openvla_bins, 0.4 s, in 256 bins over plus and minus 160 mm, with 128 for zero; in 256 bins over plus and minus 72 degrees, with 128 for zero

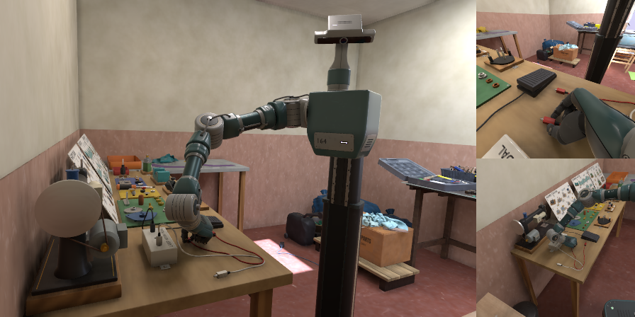R -153 254 933, -42 74 53, 76 -4 65, 3, tips 15 32 124, 16 56 126, 7 44 73, -10 40 65, -21 39 59. Base. Camera 1203, 4 -99 -12

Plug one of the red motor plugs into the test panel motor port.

128 128 128 128 128 128 0 127 125 129 127 132 130 128 128 126 128 128 126 128 128 127 128 128 128
